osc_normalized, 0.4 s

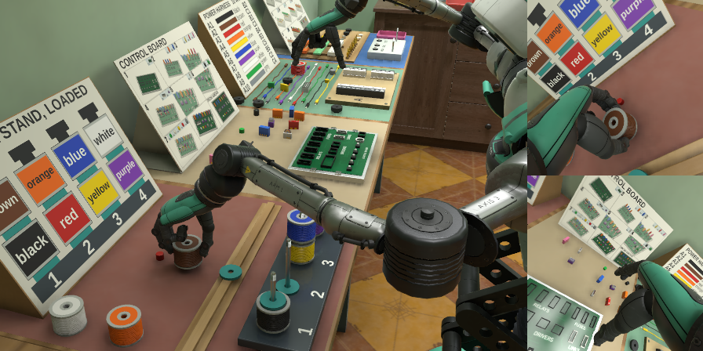R 553 -302 1027, -1 0 -100, 100 -1 -1, 96, tips 15 -12 123, 23 106 124, 6 106 125, -10 40 67, -21 39 60. L 658 289 844, 0 1 -100, -100 -1 0, 45, tips 15 -16 124, 24 -76 125, 7 -76 125, -10 -40 62, -21 -39 57. Base. Camera 279 1048 1436, 26 -84 -47, -96 -30 0

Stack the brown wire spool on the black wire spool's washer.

[0.000, 0.000, 0.000, 0.000, 0.000, 0.000, -1.00, 0.000, 0.000, 0.000, 0.000, 0.000, 0.000, 0.000, 0.000, 0.000, 0.000, 0.000, 0.000, 0.000, 0.000, 0.000, -0.277, 0.163, 0.375, 0.000, 0.000, 0.000, 0.39, 0.000, 0.000, 0.000, 0.000, 0.000, 0.000, 0.000, 0.000, 0.000, 0.001, -0.003, -0.018, 0.001, -0.003, -0.018, 0.000, 0.000, 0.000]
